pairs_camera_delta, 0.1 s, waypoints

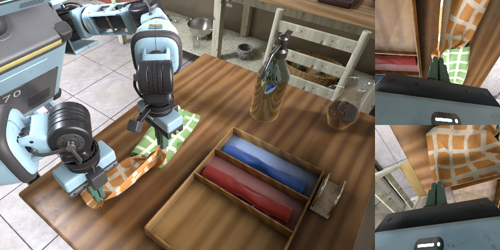R -200 154 620, 0 71 70, 68 -52 53, 1. L -65 46 726, 0 70 71, -69 -51 51, 2. Base. Camera 1446, 0 -71 -71

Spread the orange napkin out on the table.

R: position x=+4 y=+9 z=+2 rotation rx=+0.1 ry=+2.7 rz=+2.3 grip=-1 | L: position x=+5 y=+10 z=+3 rotation rx=+0.0 ry=-0.1 rz=-0.2 grip=+3 | base forward=+0 left=+0 turn_left=+0.0
